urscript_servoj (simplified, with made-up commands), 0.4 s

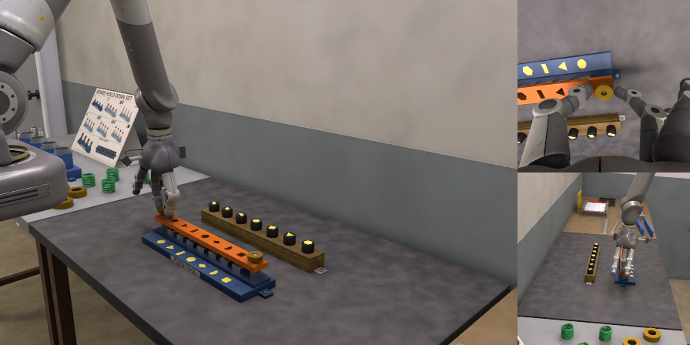R joints -5 33 9 126 -20 25 -58, 469 98 942, 0 0 -100, 21 98 0, 37, tips 0 -31 176, 30 124 157, 0 29 178, -30 122 159. Torso joints 880. Camera -182 -915 1382, 67 69 -29, 71 -70 0
servoj([-0.0918, 0.5739, 0.1605, 2.2053, -0.3552, 0.4348, -1.0099])
rq_move(193)
set_thumb([0.000, -0.031, 0.176])
set_index([0.030, 0.124, 0.157])
set_middle([0.000, 0.029, 0.178])
set_ring([-0.030, 0.122, 0.159])
set_torso([0.880])

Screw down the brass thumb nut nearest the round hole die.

servoj([0.0578, 0.5971, 0.3261, 2.1997, -0.5896, 0.4765, -1.5341])
rq_move(207)
set_thumb([0.000, -0.027, 0.175])
set_index([0.030, 0.125, 0.157])
set_middle([0.000, 0.024, 0.178])
set_ring([-0.030, 0.125, 0.157])
